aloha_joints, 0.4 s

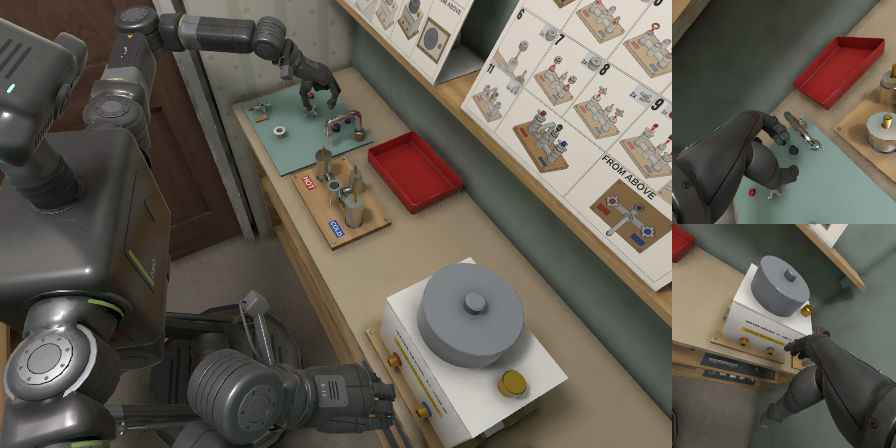R joints 89 82 -60 138 -102 86 -125, 362 -293 237, 0 0 -100, 100 0 0, 96, tips 15 -12 123, 21 106 124, 4 106 125, -13 107 122, -28 104 102. L joints 81 92 -76 111 73 -57 30, 437 461 144, 0 0 -100, -100 -8 0, 42, tips 15 -19 124, 24 -75 125, 6 -76 125, -10 -40 67, -21 -39 60. Torso joints 259. Base. Camera 347 -406 834, 8 56 -82, 99 -17 -2
[1.411, 1.599, -1.335, 1.943, 1.282, -0.993, 0.516, 0.44, 0.015, -0.019, 0.124, 0.024, -0.075, 0.125, 0.006, -0.076, 0.125, -0.010, -0.040, 0.067, -0.021, -0.039, 0.060, 1.546, 1.434, -1.050, 2.416, -1.788, 1.499, -2.175, 1.00, 0.015, -0.012, 0.123, 0.021, 0.106, 0.124, 0.004, 0.106, 0.125, -0.013, 0.107, 0.122, -0.028, 0.104, 0.102, 0.259, 0.000, 0.000, 0.000]

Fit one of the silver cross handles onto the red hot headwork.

[1.326, 1.661, -1.385, 1.682, 1.514, -0.799, 0.125, 0.44, 0.015, -0.018, 0.124, 0.024, -0.075, 0.125, 0.006, -0.076, 0.125, -0.010, -0.040, 0.067, -0.022, -0.040, 0.059, 1.547, 1.433, -1.050, 2.416, -1.789, 1.500, -2.175, 1.00, 0.015, -0.012, 0.123, 0.021, 0.106, 0.124, 0.004, 0.106, 0.125, -0.013, 0.107, 0.122, -0.028, 0.104, 0.102, 0.259, 0.000, 0.000, 0.000]
